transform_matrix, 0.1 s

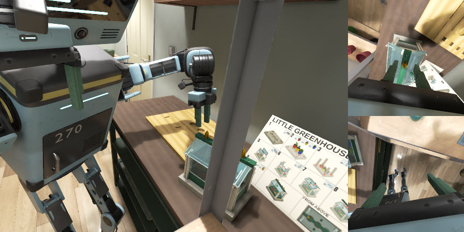R 367 -229 466, 0 0 -100, 0 -100 0, 110. L 451 264 271, 16 -4 -99, 25 97 0, 42. Base. Camera 657 -350 600, -43 79 -44, 86 50 7
right matrix: 1.000 0.000 0.000 0.367 0.000 -1.000 0.000 -0.229 0.000 0.000 -1.000 0.466; gripper: 0.110
left matrix: -0.956 0.247 0.158 0.451 0.244 0.969 -0.037 0.264 -0.162 0.003 -0.987 0.271; gripper: 0.042
base: 0.000 0.000 0.000

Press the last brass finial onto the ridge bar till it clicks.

right matrix: 1.000 0.000 0.000 0.367 0.000 -1.000 0.000 -0.228 0.000 0.000 -1.000 0.467
left matrix: -0.958 0.246 0.150 0.404 0.243 0.969 -0.035 0.277 -0.154 0.003 -0.988 0.268; gripper: 0.082
